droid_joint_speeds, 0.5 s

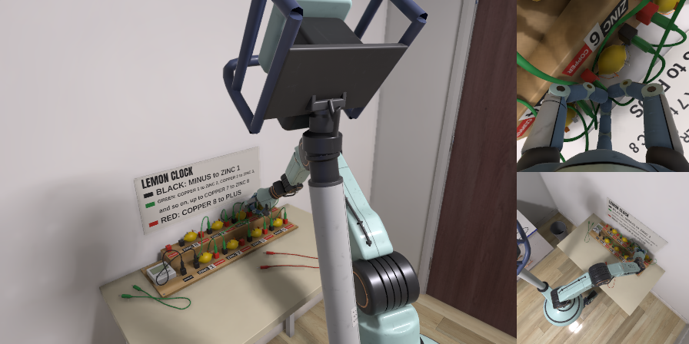R joints 27 37 86 84 42 -115, 660 -174 96, 73 32 -60, 55 24 80, 3, tips 0 -1 125, 9 10 133, -9 11 133. Torso joints 195. Base. Camera -301 563 697, 72 -60 -34, -65 -76 -4

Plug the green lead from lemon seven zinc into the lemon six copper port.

[0.01, 0.03, -0.05, -0.04, 0.02, 0.04, 0.99, 0.000, 0.000, 0.000, 0.000, 0.000, 0.000, 0.000, 0.000, 0.000, 0.000, 0.000, 0.000, 0.000]
